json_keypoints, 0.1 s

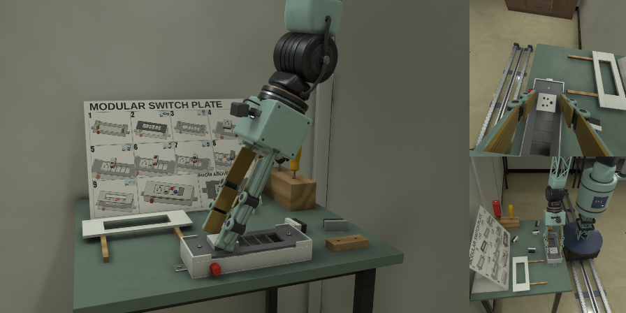R 593 -462 66, 46 0 -89, 1 -100 0, 66. Camera 812 219 344, -33 -92 -20, -94 33 1
{"arm": {"points": [538.6, -462.6, 172.8, 593.0, -419.5, 65.9, 593.7, -505.4, 66.2]}}

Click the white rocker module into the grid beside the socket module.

{"arm": {"points": [538.3, -462.1, 172.7, 592.6, -418.9, 65.8, 593.3, -504.8, 65.9]}}
